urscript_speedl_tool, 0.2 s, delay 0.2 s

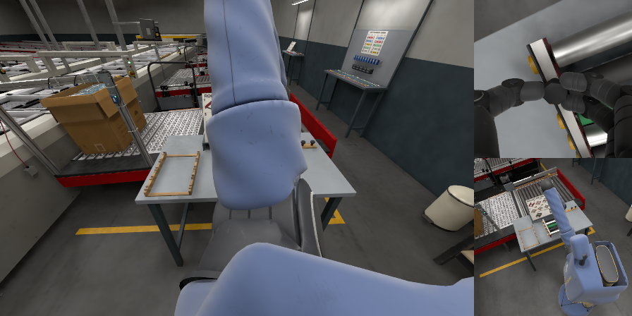R 152 556 666, 0 100 -1, -92 0 39, 17, tips 0 -21 158, 15 17 159, -15 21 159. Base. Head -74 37. Camera 653, 0 60 80, 100 0 0

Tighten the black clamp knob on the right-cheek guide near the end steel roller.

speedl(in_tool([-0.002, -0.009, 0.001, 0.00, 0.01, -0.02]), a=5)
rq_move(251)
set_thumb([0.000, 0.000, 0.000])
set_index([0.000, 0.000, 0.000])
set_middle([0.000, 0.000, 0.000])
set_base([0.000, 0.000, 0.00])
set_head([0.00, 0.00])
